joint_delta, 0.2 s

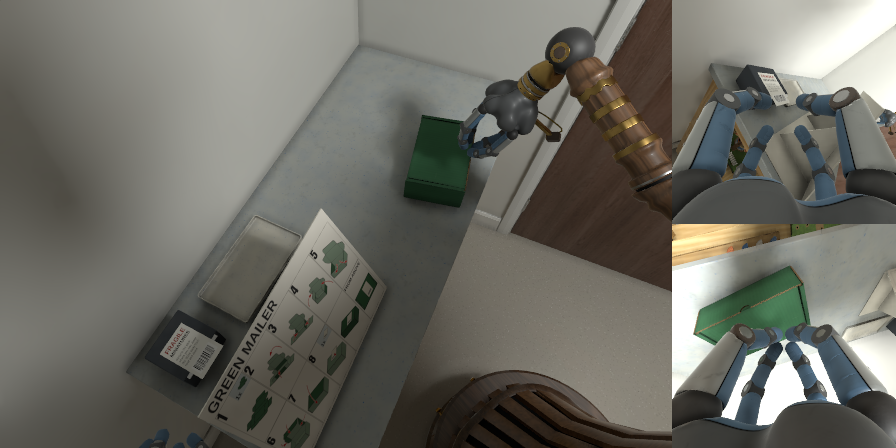R joints 9 10 0 98 24 -95 -66, 675 -221 172, 27 37 -89, 41 79 45, 13, tips 0 -16 179, 17 0 179, 0 16 179, -16 0 179. L joints -71 -39 92 58 129 -67 69, 528 651 158, 85 -48 -22, 19 -11 98, 55, tips 0 37 179, 37 0 179, 0 -37 179, -38 0 179. Torso joints 608. Base. Camera 293 396 972, 44 -25 -86, -59 -80 -7

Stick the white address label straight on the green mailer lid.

R500499500502501499500499t500501499i500499499m500500500r500499500 L474517500520490548514501t500500500i500500500m500500500r500500500 B500500500
